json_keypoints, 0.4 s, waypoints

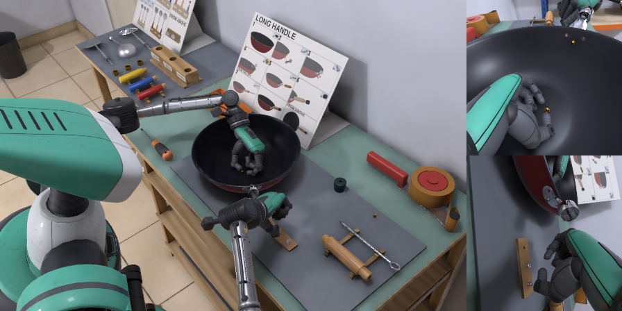R 552 -1 51, 45 -16 -88, 44 89 6, 8, tips 18 31 106, 18 63 108, 6 43 74, -10 40 66, -22 39 59. L 536 244 9, -40 -34 -85, -63 78 -1, 8, tips 18 -30 106, 18 -63 108, 6 -44 73, -10 -40 65, -22 -40 58. Base. Camera 298 -659 952, 17 71 -68, 95 -30 -8
{"right": {"points": [498.9, 18.4, 156.6, 546.2, -13.4, 50.1, 558.5, 11.3, 51.7], "thumb": [17.6, 30.8, 106.4], "index": [17.6, 63.4, 108.1], "middle": [6.3, 43.3, 74.0], "ring": [-9.7, 40.2, 65.6], "little": [-21.6, 38.8, 59.0]}, "left": {"points": [584.6, 284.0, 110.6, 527.3, 254.7, 8.4, 545.1, 232.8, 8.6], "thumb": [17.6, -30.3, 106.3], "index": [17.9, -63.3, 108.3], "middle": [6.0, -43.7, 73.1], "ring": [-9.9, -39.8, 64.7], "little": [-22.0, -40.0, 58.0]}, "base": [0.0, 0.0, 0.000]}

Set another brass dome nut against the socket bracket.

{"right": {"thumb": [17.5, 31.2, 106.2], "index": [17.5, 63.6, 108.1], "middle": [6.3, 43.5, 73.8], "ring": [-9.7, 40.3, 65.2], "little": [-21.4, 38.8, 59.0]}, "left": {"points": [575.8, 276.8, 119.4, 527.9, 254.8, 10.7, 545.3, 233.3, 10.8], "thumb": [17.7, -29.8, 106.6], "index": [17.9, -63.2, 108.2], "middle": [6.0, -43.7, 73.9], "ring": [-9.9, -39.7, 65.3], "little": [-21.2, -39.5, 59.2]}}
